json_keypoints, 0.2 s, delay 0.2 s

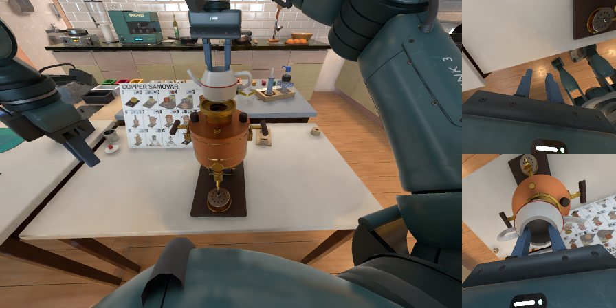R 550 -123 388, 0 0 -100, 41 91 0, 35. L 418 200 282, 0 0 -100, -69 -72 0, 28. Base. Head -17 43. Camera 109 -24 508, 70 -21 -68, -29 -96 0
{"right": {"points": [550.7, -122.4, 508.1, 539.2, -147.7, 388.2, 561.6, -97.6, 388.0]}, "left": {"points": [417.6, 200.4, 402.2, 401.7, 183.0, 282.2, 434.5, 217.4, 282.3]}, "base": [0.0, 0.0, 0.000], "head": [-0.293, 0.752]}

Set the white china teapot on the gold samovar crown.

{"right": {"points": [553.7, -117.2, 492.5, 544.9, -143.9, 372.3, 563.2, -89.3, 372.7]}, "left": {"points": [417.1, 200.4, 402.5, 401.2, 183.0, 282.5, 434.1, 217.4, 282.5]}}
